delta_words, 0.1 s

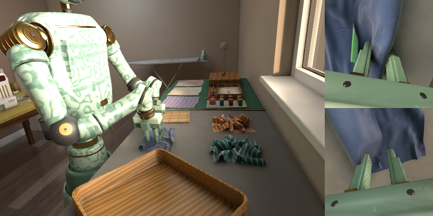R -78 410 799, 6 98 19, 95 0 -30, 27. L -78 424 933, -7 98 -20, -96 -1 29, 23. Base. Camera 454, -3 33 95, 100 8 0

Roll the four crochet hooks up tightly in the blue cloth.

R left 1 down 14 L right 0 close 2 B500500500
